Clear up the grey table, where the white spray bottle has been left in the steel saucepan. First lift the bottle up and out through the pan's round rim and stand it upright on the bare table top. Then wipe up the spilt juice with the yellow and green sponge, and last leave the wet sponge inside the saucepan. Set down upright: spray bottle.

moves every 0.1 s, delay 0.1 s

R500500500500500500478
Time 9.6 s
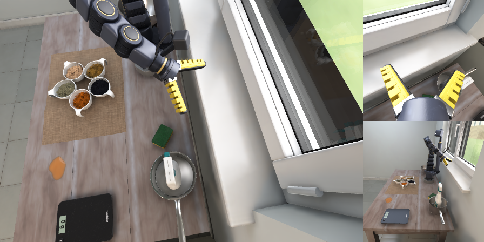C570 R506589304579555472464504407088e443543356

R498503498500502500500
R495508493500506501500
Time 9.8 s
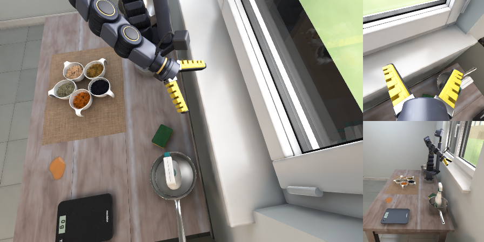C570 R506589304579555472464504407077e443543356

R491513487501511502500
R488517482501515503500
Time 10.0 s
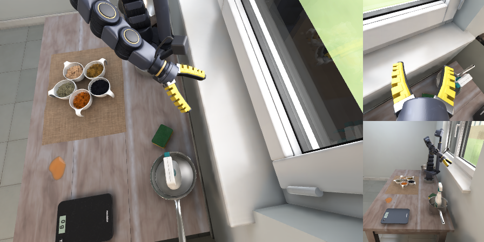C570 R505591302577556468459504409068e443543356

R486519481500517503500
R484519480500517503500
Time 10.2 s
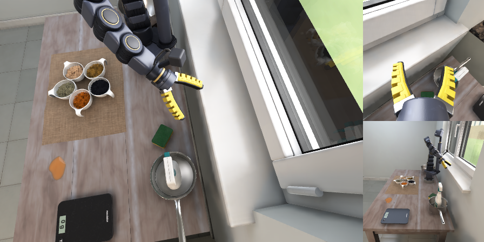C570 R502595298571557459448504415067e444544355

R484520481501517502500
R484520481501517502500
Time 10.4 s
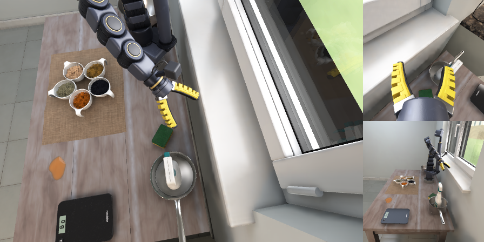C570 R498599293564559451438503422067e444545354

R483520481500517503500
R482520481500517503500
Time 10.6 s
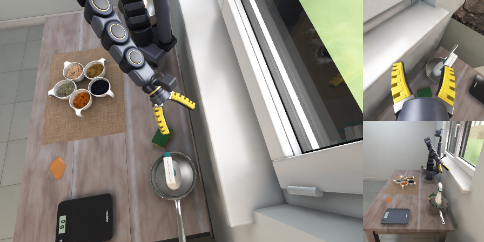C570 R495604289556560443428502431067e445547353

R482520482501517502500
R481519483501516502500
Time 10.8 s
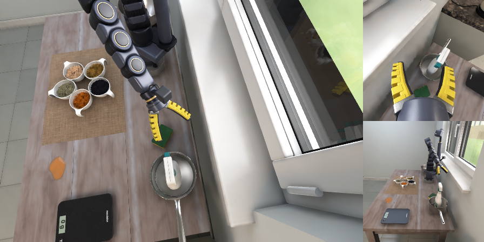C570 R491608285548561437420501440067e447549351

R484516486501513502500
R488512489500510501500
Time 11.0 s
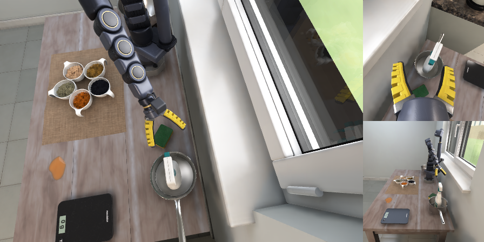C570 R487612281539562433413501450067e448551349

R493507494500506500500
R497503498500503500500
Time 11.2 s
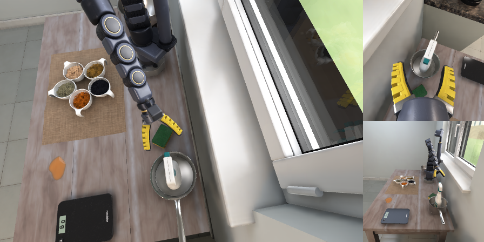C570 R485614279535562430410500456067e449552347

hold
hold
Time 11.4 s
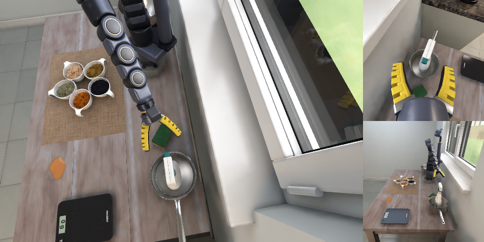C570 R484615279534562430410500457067e449552347

R502504495499503500500
R503509488498507500500
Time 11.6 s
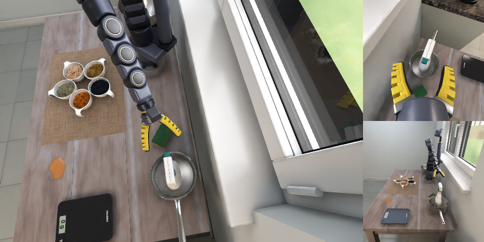C570 R484615279533562429409500458067e449552347

R504515480497510499500
R505518473496513498500
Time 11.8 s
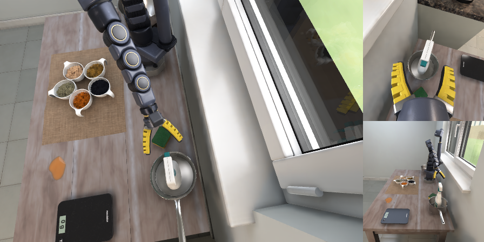C570 R485618275529561426407500464067e451554344

R506521470496512499500
R505522470497509500500
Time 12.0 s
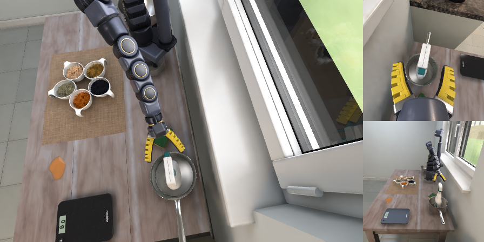C570 R486622269522558422404501473067e453560340

R504517476498505500500
R503512483
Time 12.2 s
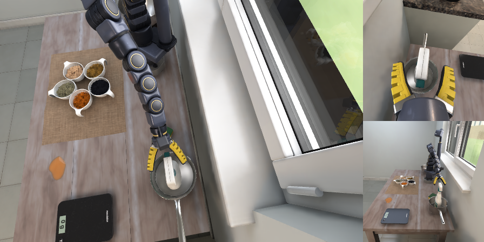C570 R487626263518557420402500478067e457565334

R502506492500501500500
hold
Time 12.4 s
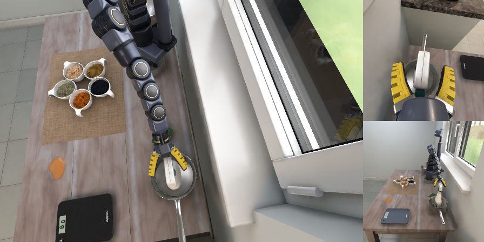C570 R488629260517557420402500479067e459569332

hold
R500500500500500500460
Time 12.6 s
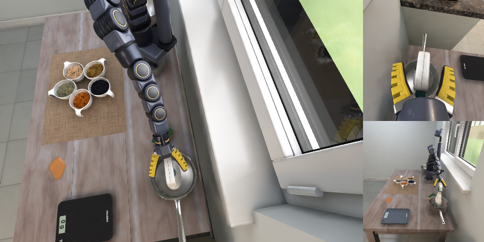C570 R488629260517557420402500480067e460569331

R500500500500500500460
R500500500500500500460
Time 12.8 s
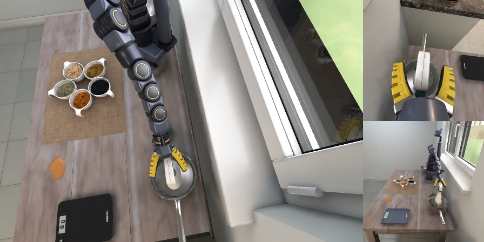C570 R488629260517557420402500479059e460569331

R500500500500500500460
R500500500500500500471
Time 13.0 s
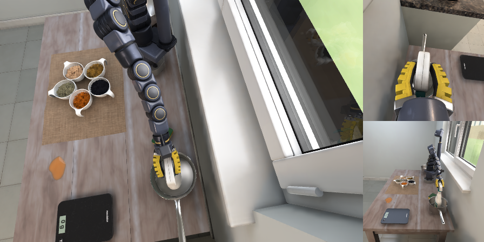C570 R488629260517557420402500479024e460569331

hold
hold
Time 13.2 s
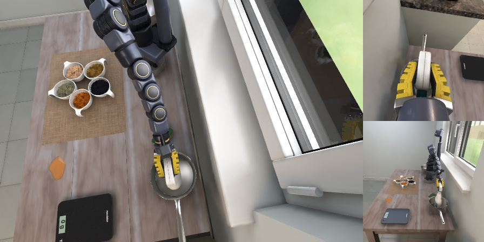C570 R488628260517557420402500479020e460569331

hold
R500490499500498499500
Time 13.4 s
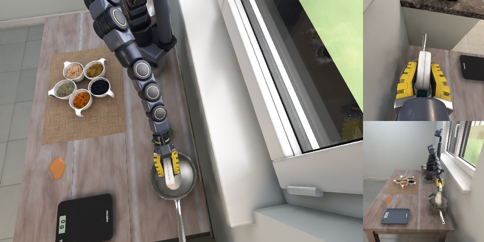C570 R488628260517557419402500480020e460569331

R500477499500495499500
R499461498499492500500
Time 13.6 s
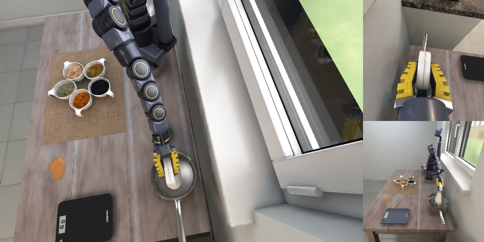C570 R489626260519558420403501477020e460568331

R499454500499490500500
R499455500499490500500
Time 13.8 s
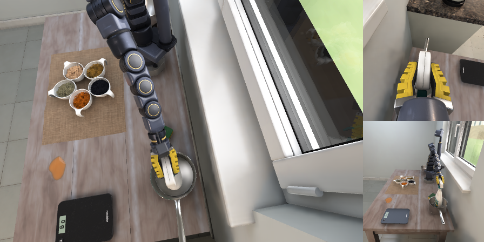C570 R488618259524558422404501471020e460562333

R498462499498491500500
R492471495498493500500
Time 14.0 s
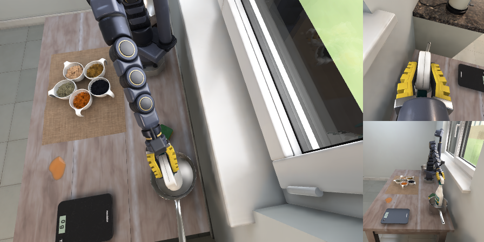C570 R488609260530558424407501464020e461555336

R484477488499496500500
R474483480
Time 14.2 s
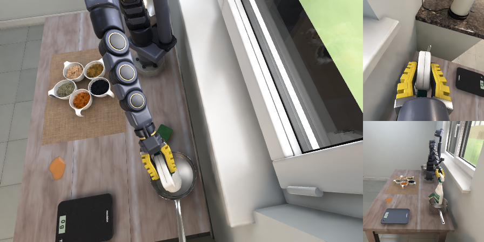C570 R486604258534557425409501459020e460552337

R465489474499502500500
R459492470498505500500
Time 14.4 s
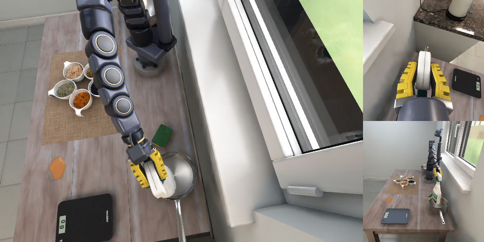C570 R480601253534557425409501459020e458552335

R459498470499506500500
R458501470500507500500
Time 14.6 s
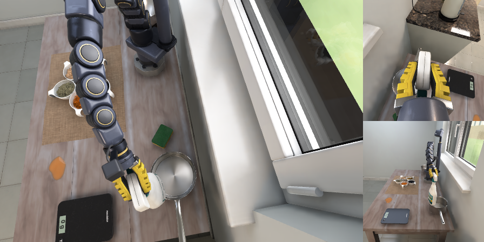C570 R471600246531557424407500463020e454554331

R461506472500507500500
R467514477500508500500
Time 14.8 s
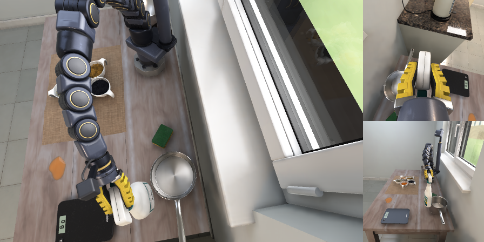C570 R462602239527557423405500468020e450557326

R475518483499508500500
R487526491500507500500
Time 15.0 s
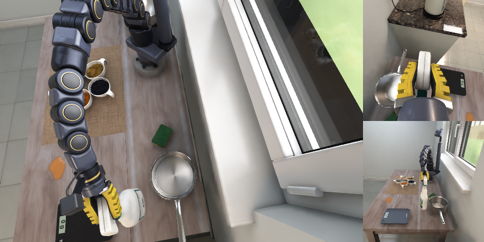C570 R456605235522557421404500473020e447562321

R495532496500506500500
R500538500500505499500
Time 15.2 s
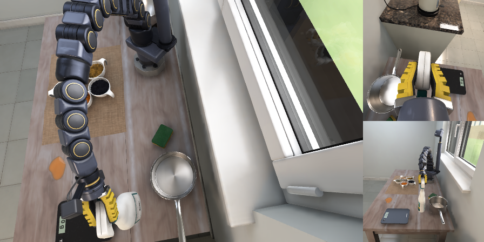C570 R453612233518557420402500478020e446566319

R500537501500504500500
R501531502501502500500
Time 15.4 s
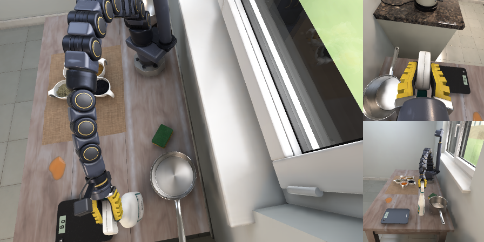C570 R453620232515556419402500482020e447570317

R501521502
R500513502500501500500
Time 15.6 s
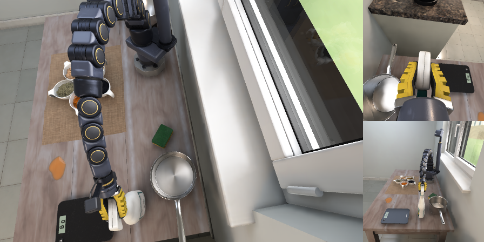C570 R453627232514557419401500483020e447574316

R500509501
R500504501
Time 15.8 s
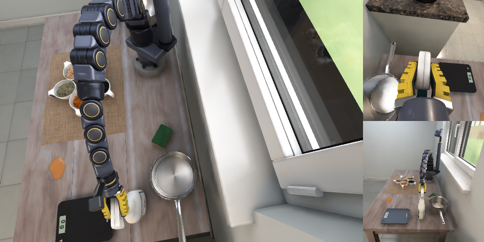C570 R453629233513556419401500484020e447577315

hold
hold
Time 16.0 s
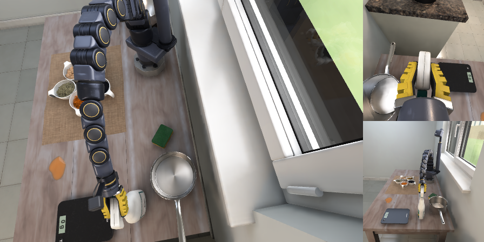C570 R453629233513556418401500484020e447577315

hold
R500505501501499500540
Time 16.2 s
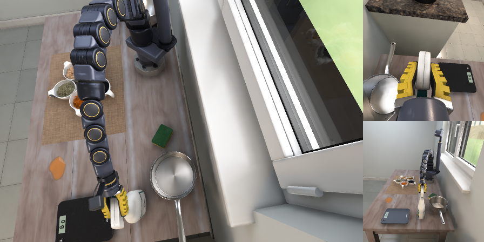C570 R453629233513556418401500484020e447577315

R500504501501499500540
R500503501501500500540
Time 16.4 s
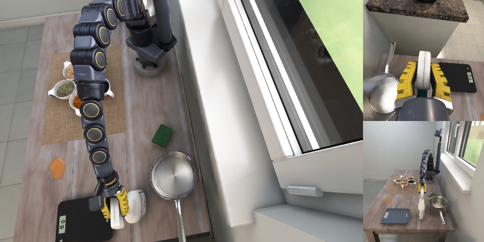C570 R453630233514557419401500483029e447577315

R500500501500500500540
R500500502500500500531
